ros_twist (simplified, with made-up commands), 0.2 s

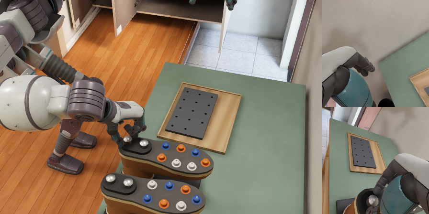R 626 -613 201, 2 -1 -100, 60 80 0, 16, tips 21 32 153, 23 84 155, 9 54 92. L 760 -25 346, 0 0 -100, -100 0 0, 119, tips 22 14 152, 30 -130 154, 6 -130 154. Base. Camera 921 -1332 1052, -19 70 -69, 97 26 0

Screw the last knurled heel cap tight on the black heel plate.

right_twist: {linear: {x: -0.003, y: 0.009, z: -0.001}, angular: {x: -0.01, y: 0.00, z: 1.99}}
right_gripper: {position: 0.016}
right_thumb: {thumb_x: 0.000, thumb_y: 0.000, thumb_z: 0.000}
right_index: {index_x: 0.000, index_y: 0.000, index_z: 0.000}
right_middle: {middle_x: 0.000, middle_y: 0.000, middle_z: 0.000}
left_twist: {linear: {x: 0.000, y: 0.000, z: 0.000}, angular: {x: 0.00, y: 0.00, z: 0.00}}
left_gripper: {position: 0.119}
left_thumb: {thumb_x: 0.000, thumb_y: 0.000, thumb_z: 0.000}
left_index: {index_x: 0.000, index_y: 0.000, index_z: 0.000}
left_middle: {middle_x: 0.000, middle_y: 0.000, middle_z: 0.000}
cmd_vel: {linear: {x: 0.000, y: 0.000}, angular: {z: 0.00}}
